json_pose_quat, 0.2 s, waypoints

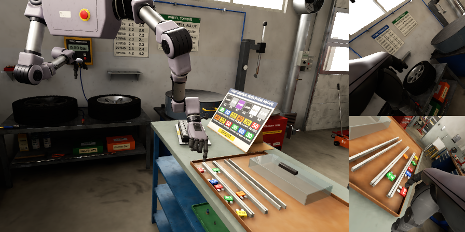R -98 -559 62, -5 9 -99, -87 -49 0, 59, tips 15 -4 124, 25 97 126, 5 43 74, -11 40 66, -27 38 59. L 408 288 310, 47 8 -88, -88 10 -46, 96, tips 15 12 123, 26 -105 124, 5 -106 125, -16 -106 122, -40 -102 103. Base. Camera -1007 -579 508, 95 14 -29, 16 -99 5
{"right": {"position": [-0.098, -0.559, 0.062], "rotation": [0.027, -0.863, 0.503, 0.045], "gripper": 0.059, "thumb": [0.015, -0.004, 0.124], "index": [0.025, 0.097, 0.126], "middle": [0.005, 0.043, 0.074], "ring": [-0.011, 0.040, 0.066], "little": [-0.027, 0.038, 0.059]}, "left": {"position": [0.408, 0.288, 0.310], "rotation": [0.207, -0.657, 0.713, -0.135], "gripper": 0.096, "thumb": [0.015, 0.012, 0.123], "index": [0.026, -0.105, 0.124], "middle": [0.005, -0.106, 0.125], "ring": [-0.016, -0.106, 0.122], "little": [-0.040, -0.102, 0.103]}, "base": [0.000, 0.000, 0.000]}

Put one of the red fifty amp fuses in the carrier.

{"right": {"position": [-0.112, -0.563, 0.056], "rotation": [0.030, -0.852, 0.518, 0.067], "gripper": 0.058, "thumb": [0.015, -0.002, 0.124], "index": [0.025, 0.096, 0.126], "middle": [0.005, 0.043, 0.075]}}
